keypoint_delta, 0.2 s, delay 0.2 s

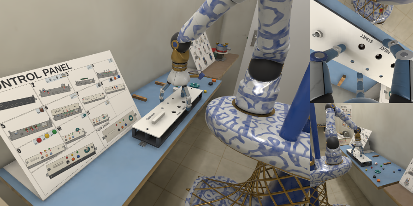R 112 375 726, 6 99 11, -51 12 -85, 107, tips 0 -51 147, 60 28 148, -61 29 148. Base. Camera 433, 2 48 88, 100 -3 0

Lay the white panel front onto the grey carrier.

R500506500493502487508497513t500499500i486497502m514497502 B500500500
